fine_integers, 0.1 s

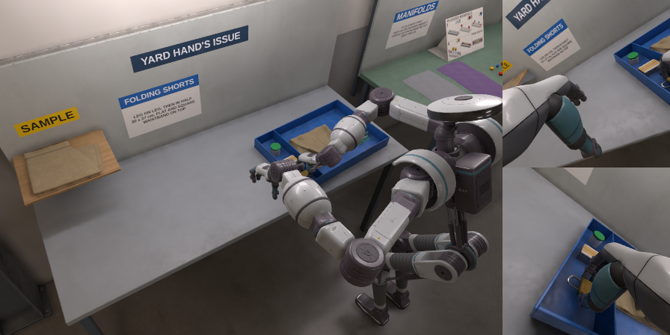R 586 280 860, 3 0 -100, 100 -3 3, 35, tips 22 29 153, 30 84 154, 6 84 154. L 513 601 1047, 1 0 -100, -100 -2 -1, 105, tips 21 5 153, 30 -121 155, 6 -120 155. Base. Camera -302 1318 2328, 54 -42 -73, -59 -80 2
58626,27966,85993,22342,21751,285,3519,2170,2851,15347,2996,8375,15424,605,8445,15394,51253,60149,104689,-22401,21993,-109,10497,2107,469,15321,2992,-12102,15464,572,-12034,15487,0,0,0

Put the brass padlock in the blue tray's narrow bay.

58612,27967,85900,22342,21752,284,2052,2335,4254,15095,2966,7427,15187,611,8069,15279,51243,60146,104696,-22401,21992,-110,10468,2117,435,15326,2992,-12018,15470,576,-12018,15486,-4,2,-1
